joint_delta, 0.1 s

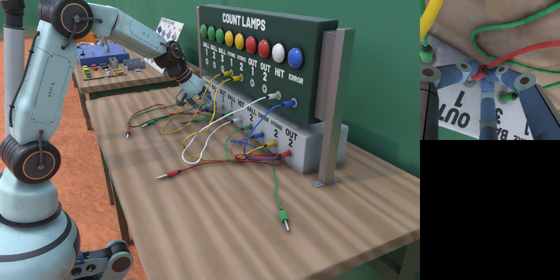R joints -22 6 103 -34 31 -49, 570 150 39, 54 -2 -84, -6 100 -6, 5, tips 0 -22 145, 1 1 144, -8 1 147. Torso joints 18. Base. Camera 113 -923 473, 35 83 -43, 91 -41 -3

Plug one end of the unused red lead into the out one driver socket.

R504510485508501489525t500526485i470483470m536483467 B500500500
